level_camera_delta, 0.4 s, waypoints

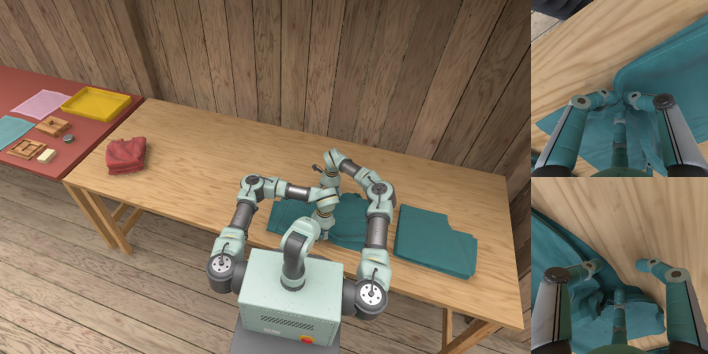R 257 1205 992, 2 100 5, 96 -3 28, 54, tips 0 -36 146, 30 18 147, -30 17 147. L 196 1198 767, 0 100 -1, -96 0 30, 5, tips 0 12 143, 7 -3 142, -10 -5 143. Base. Camera 1226, -2 74 67, 100 3 0

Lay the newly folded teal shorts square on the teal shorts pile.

R500506498500500500501t500500500i500500500m499500500 L500500500500500500511t500479487i476513481m527515479 B500500500
